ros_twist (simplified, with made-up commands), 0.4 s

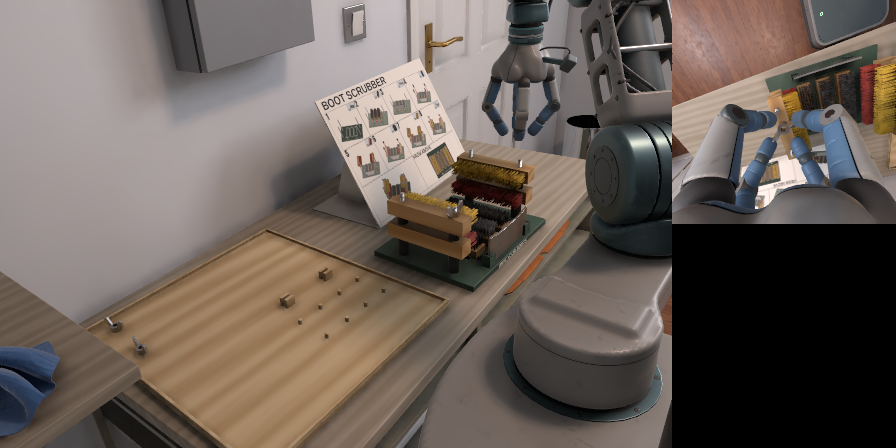R 343 -509 214, 0 1 -100, 90 43 0, 34, tips 0 -26 157, 27 0 158, 0 27 158, -28 0 158. Base. Camera -45 499 584, 58 -67 -47, -78 -62 -8

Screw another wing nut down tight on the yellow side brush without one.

twist: {linear: {x: -0.010, y: -0.021, z: -0.089}, angular: {x: 0.00, y: 0.00, z: 0.05}}
gripper: {position: 0.034}
thumb: {thumb_x: 0.000, thumb_y: 0.000, thumb_z: 0.000}
index: {index_x: 0.000, index_y: 0.000, index_z: 0.000}
middle: {middle_x: 0.000, middle_y: 0.000, middle_z: 0.000}
ring: {ring_x: 0.005, ring_y: 0.000, ring_z: -0.002}
cmd_vel: {linear: {x: 0.000, y: 0.000}, angular: {z: 0.000}}
